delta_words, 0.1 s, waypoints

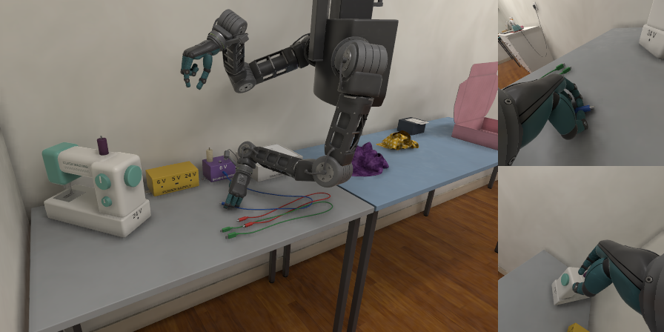R -165 183 1029, -20 97 -15, -79 -25 -56, 10, tips 15 29 125, 15 65 125, 6 44 75, -10 41 66. L -78 646 1086, -37 93 -1, -2 0 100, 0, tips 17 -35 106, 22 -55 108, 6 -44 68, -10 -41 60. Base. Camera 1443, 0 40 92, 100 -1 0

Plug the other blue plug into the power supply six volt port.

R right 0 close 1t500500500i500500500m500499500r500500500 L up 6 near 1 tipaway 0t503486492i499512492m500500497r500499497 B500500500
